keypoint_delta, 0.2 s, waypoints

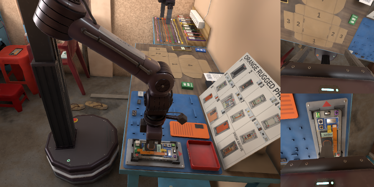R 73 567 453, 1 100 0, -3 0 -100, 0. L 147 292 1057, 0 100 0, 16 0 -99, 110. Base. Camera 607, 4 60 80, 100 -6 0

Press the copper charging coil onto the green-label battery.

R500515500497500501497500501 L501500499500501501500500501 B500500500
